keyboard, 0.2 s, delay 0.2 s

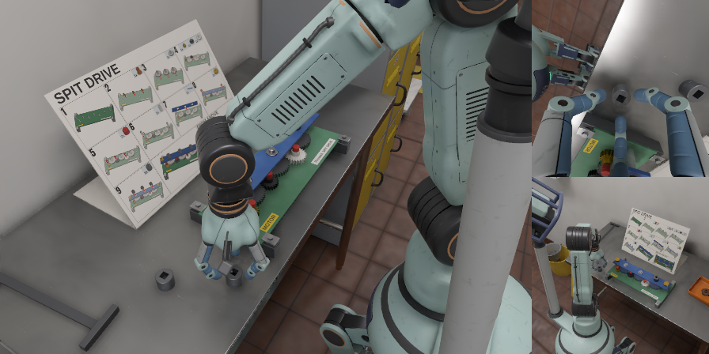R -49 591 430, 1 100 0, -86 1 50, 47, tips 0 -32 147, 27 16 146, -27 16 146. Base. Camera 1499, 1 67 75, 100 -1 0

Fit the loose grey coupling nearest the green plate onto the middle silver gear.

> a1 f8
